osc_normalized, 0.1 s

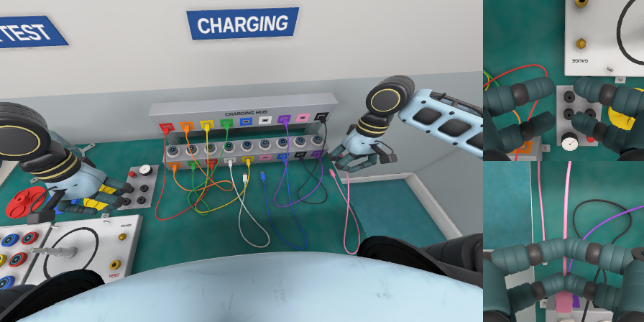R 330 -346 909, -24 -1 -97, -3 100 -1, 0, tips 19 -4 109, 19 5 110, -19 6 109, -19 -5 109. L 268 302 945, -20 0 -98, 0 100 0, 14, tips 19 15 109, 19 -15 109, -19 -15 109, -19 15 109. Base. Head -6 57. Camera 121 -7 1333, 54 -5 -84, -10 -100 0

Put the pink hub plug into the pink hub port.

[0.104, 0.076, 0.019, 0.001, 0.002, -0.009, 1.00, 0.000, 0.007, -0.005, 0.000, -0.007, -0.007, 0.000, 0.000, -0.006, 0.000, 0.003, -0.006, 0.000, 0.000, 0.000, 0.000, 0.000, 0.000, 0.75, 0.000, 0.000, 0.000, 0.000, 0.000, 0.000, 0.000, 0.000, 0.000, 0.000, 0.000, 0.000, 0.000, 0.000, 0.000, 0.000, 0.000]
